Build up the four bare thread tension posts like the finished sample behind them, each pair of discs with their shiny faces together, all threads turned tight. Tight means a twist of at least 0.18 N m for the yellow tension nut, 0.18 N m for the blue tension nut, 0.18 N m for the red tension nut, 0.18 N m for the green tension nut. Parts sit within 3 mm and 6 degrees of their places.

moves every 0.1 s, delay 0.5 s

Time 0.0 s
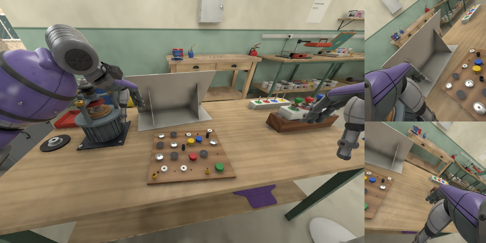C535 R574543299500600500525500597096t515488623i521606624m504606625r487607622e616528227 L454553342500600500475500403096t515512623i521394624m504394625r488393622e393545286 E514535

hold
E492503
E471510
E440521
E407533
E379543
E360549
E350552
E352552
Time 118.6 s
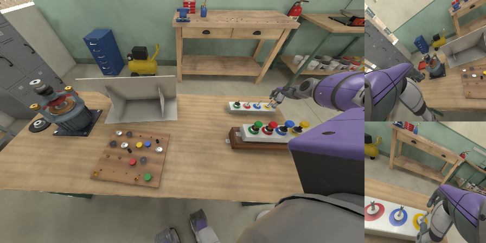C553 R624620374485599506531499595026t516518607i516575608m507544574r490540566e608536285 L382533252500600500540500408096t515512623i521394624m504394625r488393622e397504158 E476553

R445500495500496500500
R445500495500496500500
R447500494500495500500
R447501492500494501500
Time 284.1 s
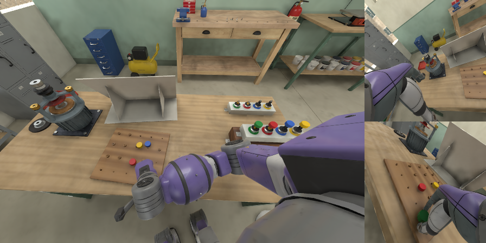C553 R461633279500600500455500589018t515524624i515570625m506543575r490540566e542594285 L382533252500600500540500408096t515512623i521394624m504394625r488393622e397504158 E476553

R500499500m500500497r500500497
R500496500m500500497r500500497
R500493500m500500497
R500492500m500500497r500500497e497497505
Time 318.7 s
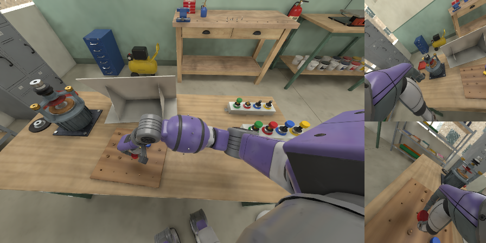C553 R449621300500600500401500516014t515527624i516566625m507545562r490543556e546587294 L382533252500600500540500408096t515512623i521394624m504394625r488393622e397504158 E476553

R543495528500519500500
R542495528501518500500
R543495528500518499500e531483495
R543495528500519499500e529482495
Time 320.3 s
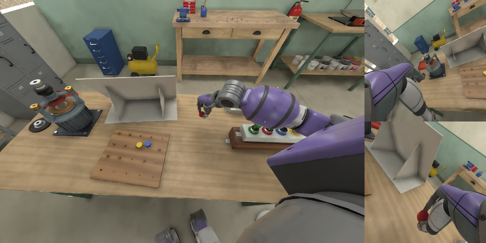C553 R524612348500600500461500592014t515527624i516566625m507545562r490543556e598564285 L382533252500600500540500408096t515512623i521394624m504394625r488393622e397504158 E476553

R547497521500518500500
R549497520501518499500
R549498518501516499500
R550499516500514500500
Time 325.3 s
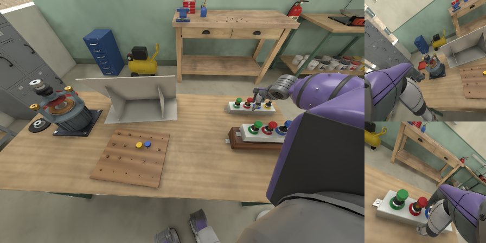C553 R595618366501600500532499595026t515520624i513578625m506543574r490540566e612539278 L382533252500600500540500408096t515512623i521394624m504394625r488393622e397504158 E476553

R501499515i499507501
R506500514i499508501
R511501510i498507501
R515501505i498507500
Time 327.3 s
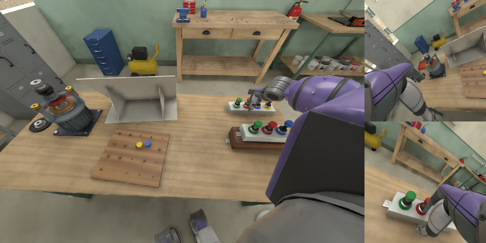C553 R589618365500600501532499595020t515520624i515566624m506543574r490540566e612542278 L382533252500600500540500408096t515512623i521394624m504394625r488393622e397504158 E476553

R519501500i497509501
R520501493
R513501491
Ri499495499
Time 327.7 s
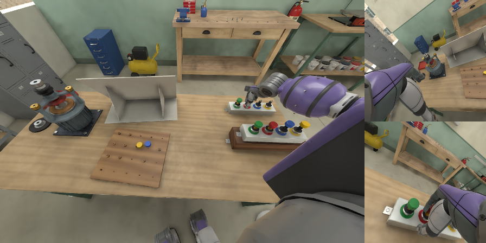C553 R588618371499600500531500595021t515520624i516569625m506543574r490540566e608549280 L382533252500600500540500408096t515512623i521394624m504394625r488393622e397504158 E476553

R500500499i500494499
Ri501493499
Ri501492499
R500499496i502492499
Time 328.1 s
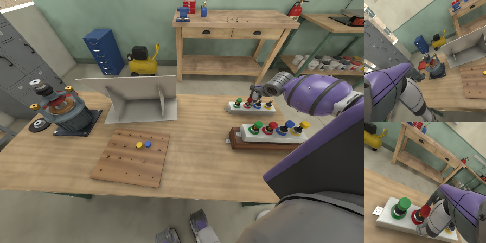C553 R594618371500600500531500595028t515520624i514582626m506543574r490540566e609547279 L382533252500600500540500408096t515512623i521394624m504394625r488393622e397504157 E476553

R501499490i502491499
R498500486i502491500
R491501486i502490500
R486500490e502497497
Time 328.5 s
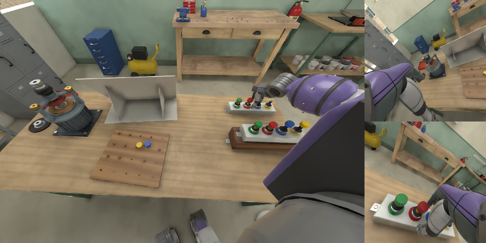C553 R596618370500600500531500595027t515520624i513579625m506543574r490540566e610545279 L382533252500600500540500408096t515512623i521394624m504394625r488393622e397504157 E476553

R482501494e500509497
R480501500i503494499e498513499
R483501506i502501500
R489500512i501505501
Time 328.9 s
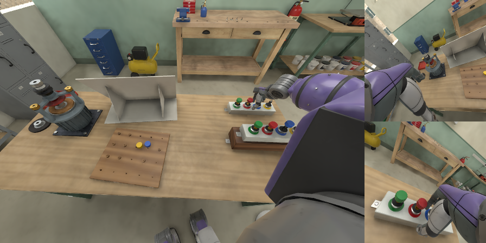C553 R596618367500600500531500595026t515520624i514577625m506543574r490540566e612539278 L382533252500600500540500408096t515512623i521394624m504394625r488393622e397504158 E476553

R495501514i499507501
R500500515i499508501
R506500514i498509501
R511501511i498507501
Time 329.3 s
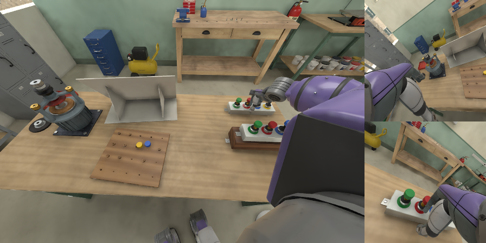C553 R590618364500600501532500595019t515520624i516565624m506543574r490540566e612540278 L382533252500600500540500408096t515512623i521394624m504394625r488393622e397504158 E476553

R515500506i498506501
R519501499i498506500
R519501492i497501500
R513501488
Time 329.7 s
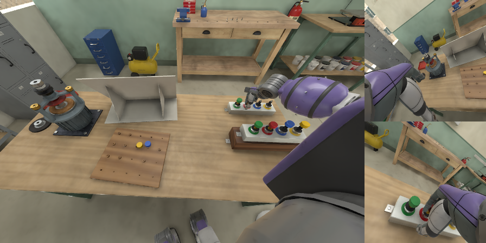C553 R587618369500600500531500595022t515520624i517569625m506543574r490540566e609548279 L382533252500600500540500408096t515512623i521394624m504394625r488393622e397504158 E476553

R506500485i499494500
R499500485i500493499
R492500486i501492499
R487501490i502492499e502495498
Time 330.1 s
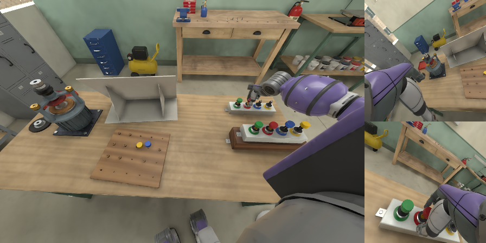C553 R593618372499600500530500595027t515520624i516580626m506543574r490540566e609549280 L382533252500600500540500408096t515512623i521394624m504394625r488393622e397504157 E476553

R482501494i502491499e500508497
R479500500i502491500e498514499
R478501507
R487501513i501503501
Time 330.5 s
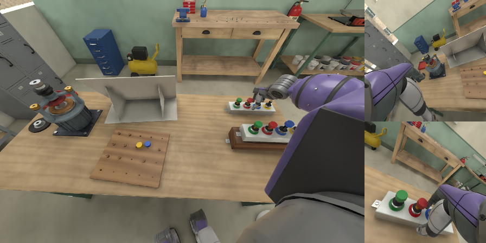C553 R596618367500600500531500595027t515520624i513580626m506543574r490540566e612539278 L382533252500600500540500408096t515512623i521394624m504394625r488393622e397504158 E476553

R495501515i500506501
R501500514i500507501
R506500513i499508501
R512500511i499508501
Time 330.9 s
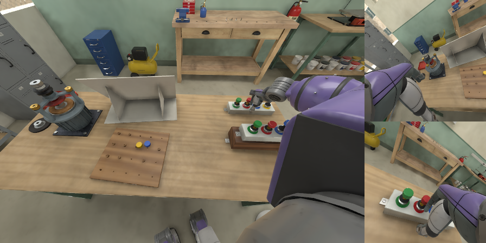C553 R590618365500600501532499595021t515520624i515567624m506543574r490540566e612540278 L382533252500600500540500408096t515512623i521394624m504394625r488393622e397504158 E476553

R516500507i498507500
R518501500i498506500
R518501493
R513501488i498497499
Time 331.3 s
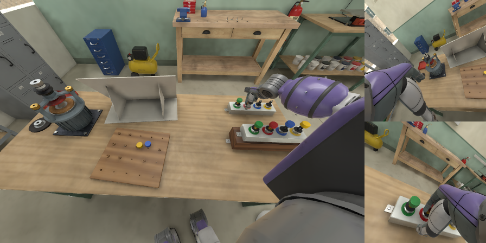C553 R587618369499600500531500595021t515520624i516568625m506543574r490540566e609548279 L382533252500600500540500408096t515512623i521394624m504394625r488393622e397504158 E476553

R506501485i498494499
R499500485i499493500
R493500486i501492500
R491500489i501491500
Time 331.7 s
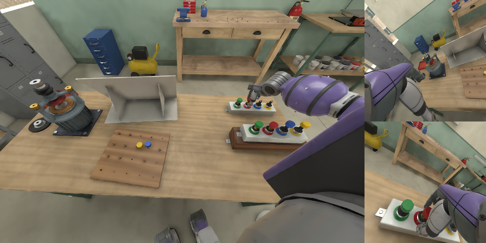C553 R592618372499600500530500595027t515520624i516580626m506543574r490540566e609548280 L382533252500600500540500408096t515512623i521394624m504394625r488393622e397504157 E476553

Ri502489500e501500498
Ri502489499
hold
hold
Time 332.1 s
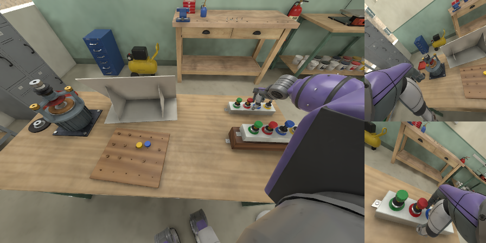C553 R596619367500600500531500595027t515520624i513581625m506543574r490540566e612539278 L382533252500600500540500408096t515512623i521394624m504394625r488393622e397504158 E476553

Ri501502501
R495500501i501504501
R489500500i501506501
R484500502i501507501
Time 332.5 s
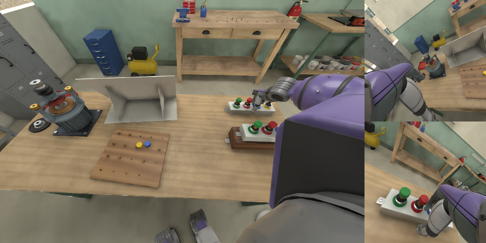C553 R594618364500600501532499595023t515520624i514571625m506543574r490540566e612537278 L382533252500600500540500408096t515512623i521394624m504394625r488393622e397504158 E476553

R485500507i501510502
R489500513i500511502
R494500516i500511501
R500500517i499511501
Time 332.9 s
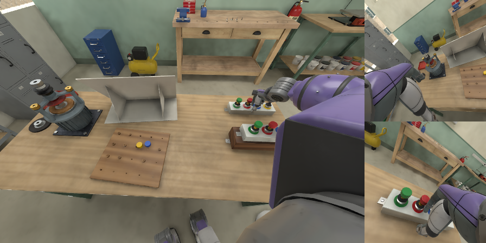C553 R593619364500600500532500595020t515520624i515566624m506543574r490540566e612537278 L382533252500600500540500408096t515512623i521394624m504394625r488393622e397504158 E476553

R506500516i498510500
R511500512i498505500
R515500506
R516500500i498499499
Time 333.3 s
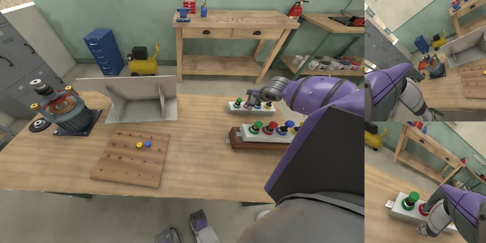C553 R588619366500600500531500595021t515520624i517569625m506543574r490540566e611544278 L382533252500600500540500408096t515512623i521394624m504394625r488393622e397504158 E476553

R515500494i499496499
R512500489i499494499
R507500486i500493500
R500500485i501492500
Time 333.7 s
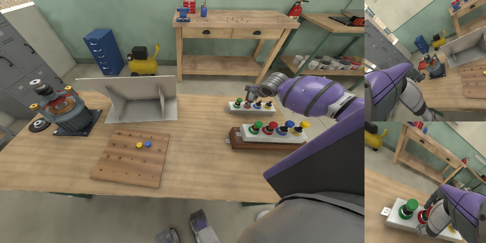C553 R589619372500600500531500595027t515520624i516580626m506543574r490540566e608550280 L382533252500600500540500408096t515512623i521394624m504394625r488393622e397504158 E476553

R493500486i501493500
R487500489i502492500e502492499
R482500493i502491500e501508495
R479500499e499517496
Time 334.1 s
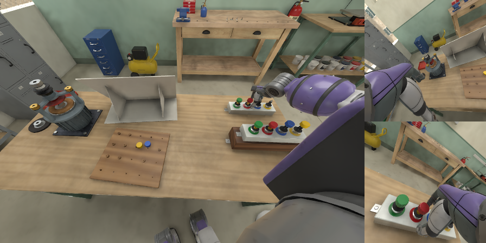C553 R595619370500600500531500595028t515520624i514581625m506543574r490540566e610544279 L382533252500600500540500408096t515512623i521394624m504394625r488393622e397504158 E476553

R480499508i502498500
R487500513i501503500
R494500516i500506500
R500500515i500507501
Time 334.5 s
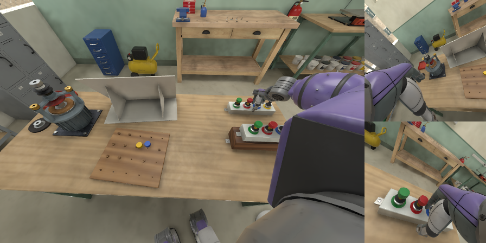C553 R595619365501600500532500595026t515520624i513578625m506543574r490540566e612536279 L382533252500600500540500408096t515512623i521394624m504394625r488393622e397504158 E476553

R505500514i499508501
R511501512i499508501
R515500507i498506500
R516500504500497499500i498506500
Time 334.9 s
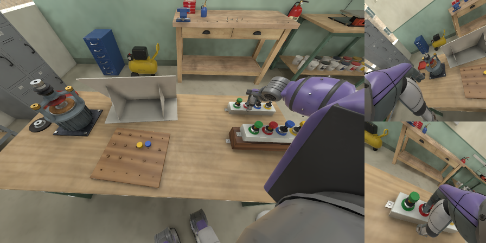C553 R588619366500600500531500595020t515520624i516566625m506543574r490540566e611544278 L382533252500600500540500408096t515512623i521394624m504394625r488393622e397504158 E476553

R512500503500490499500
R506500505500484500500i498498500
R503498507500482500500i499497500
R501498506500479500500i500497500
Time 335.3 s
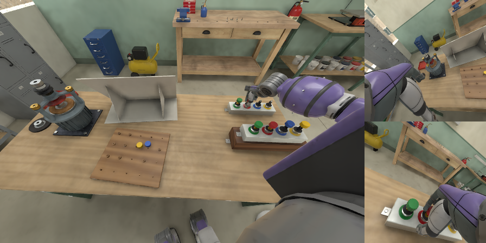C553 R589619372499600500531500595023t515520624i517571625m506543574r490540566e608550280 L382533252500600500540500408096t515512623i521394624m504394625r488393622e397504158 E476553

R501499503500474500500i501497500
R501499501500469500500
R501500500500468500500
R500500500500468500500
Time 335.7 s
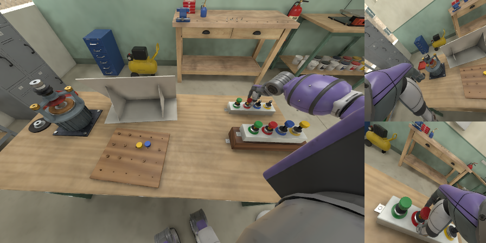C553 R593619374500600500517500599026t515520624i515578625m506543574r490540566e608548281 L382533252500600500540500408096t515512623i521394624m504394625r488393622e397504158 E476553

R500501500500467500500
R499500500501472500500
R498500500501485500500
hold
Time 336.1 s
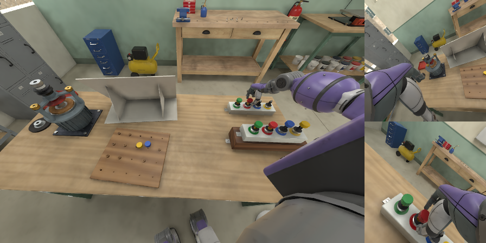C553 R594618375500600500480500598025t515520624i515575625m506543574r490540566e608547282 L382533252500600500540500408096t515512623i521394624m504394625r488393622e397504158 E476553

hold
hold
Rt500504500i500495500
R500500500500502500500
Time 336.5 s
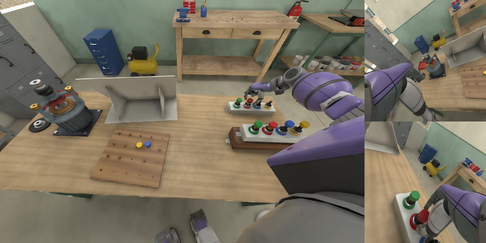C553 R594618375499600500440499580024t515520624i515574625m506543574r490540566e602555287 L382533252500600500540500408096t515512623i521394624m504394625r488393622e397504158 E476553

R500500500500503500500t500504500i500495500
R500500500500503500500t500504500i500495500
R500500500500504500500i500495500
R500500500500505500500t500504500i500495500
R500500500500506500500t500505499i500494498
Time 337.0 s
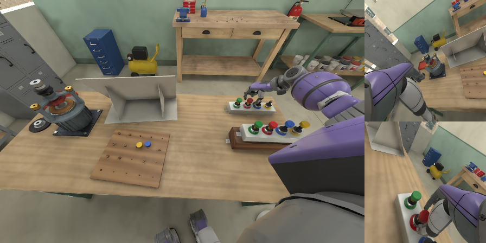C553 R594618375500600500437499578023t515520624i515573626m506543574r490540566e601556287 L382533252500600500540500408096t515512623i521394624m504394625r488393622e397504158 E476553

R500500500500509500500t502523493i503477491m500500498r500500498
R501500500500512500500t505538483i507463481m500500497r500500497
R501499500500513500500t506543478i508458477m500500497
R501499500500514500500t506543478m500500497r500500497
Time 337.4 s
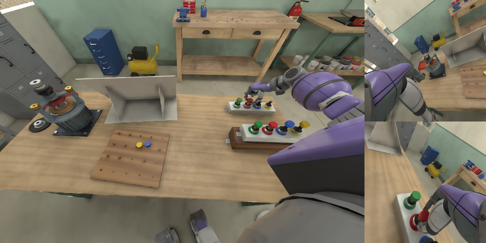C553 R594618375500600500441499581016t515525624i515567626m506543574r490540566e602555286 L382533252500600500540500408096t515512623i521394624m504394625r488393622e397504158 E476553

R501499501500514500500t505542479i508458477m500500497r500500497
R501499501500514500500t505541479i508457476m500500497
R501499501500514500500m500500497r500501497
R501499501500515500500
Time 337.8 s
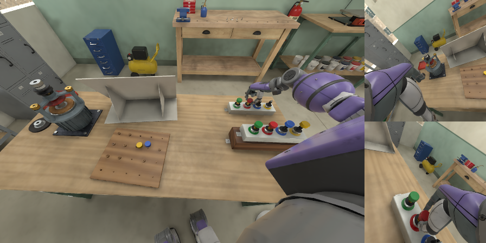C553 R594619375500600500452500588012t515527624i515565625m506543572r490540564e604553284 L382533252500600500540500408096t515512623i521394624m504394625r488393622e397504158 E476553

R501499501500515500500m500500497r500501497
R501499500500514499500
R501499500500512499500
R502499500500512500500m500501498r500501499
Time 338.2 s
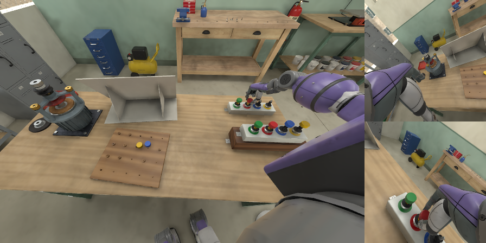C553 R594618375499600500470500595011t516529624i516565625m506543568r490540560e607549282 L382533252500600500540500408096t515512623i521394624m504394625r488393622e397504158 E476553

R502499500500512500500
R501499500500512500500
R501499500500512500500
R502499500500512500500
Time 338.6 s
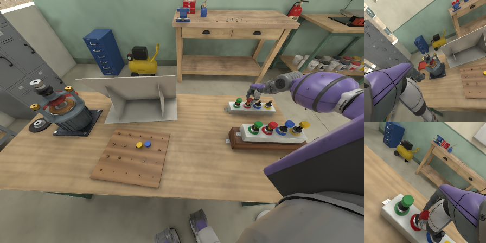C553 R593618375500600500491500600011t516529624i516565625m506544565r490541557e608546282 L382533252500600500540500408096t515512623i521394624m504394625r488393622e397504158 E476553

R502499500500512499500
R501499500500512499500
R501499500500512500500
R502499500499512500500
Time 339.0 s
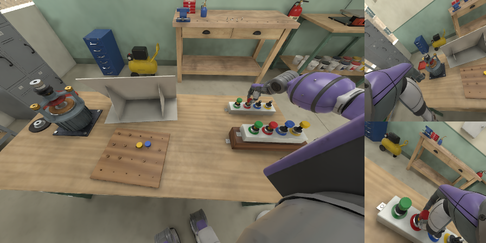C553 R594618375499600500508500600011t516529624i516565625m506544563r490542556e608547282 L382533252500600500540500408096t515512623i521394624m504394625r488393622e397504158 E476553

R502499499499512500500
R501499499500512500500
R501499499500512499500
R501499499499512499500
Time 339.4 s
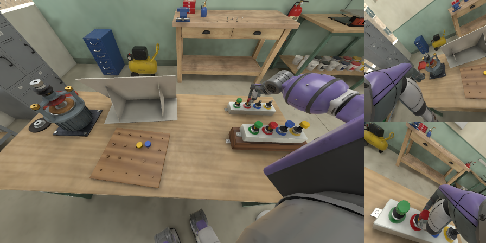C553 R594619375500600501526499597011t516529624i516565625m506545563r490542556e607549282 L382533252500600500540500408096t515512623i521394624m504394625r488393622e397504158 E476553

R501499499499512500500
R501499499500512500500
R501499499500512500500
R501499499499512500500e494504506
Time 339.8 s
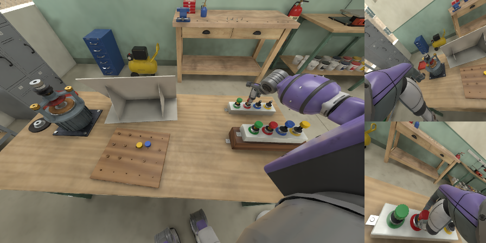C553 R594618375499600501542500591011t516529624i516566625m506545563r490542556e606552282 L382533252500600500540500408096t515512623i521394624m504394625r488393622e397504157 E476553

R501499499499512500500
R501499499499512500500
R501499498499512500500
R501499498500512500500
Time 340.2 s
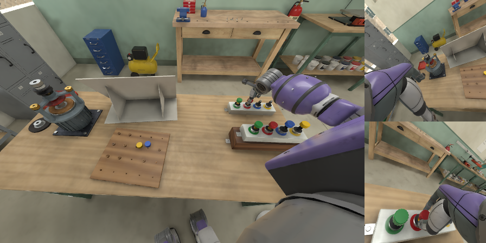C553 R594619376500600501557500582011t516529624i516566625m506545563r490542556e603556284 L382533252500600500540500408096t515512623i521394624m504394625r488393622e397504157 E476553

R501499498500512499500
R501499498499511499500
R501499498499512500500
R501499498499512500500
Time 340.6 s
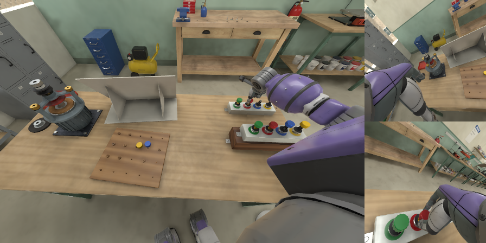C553 R594618376499600501571500571011t516529624i516565625m506545563r490542556e600559286 L382533252500600500540500408096t515512623i521394624m504394625r488393622e397504157 E476553

R501499498499512500500
R501499498499512500500
R501499498499512500500
R501499498499510500500
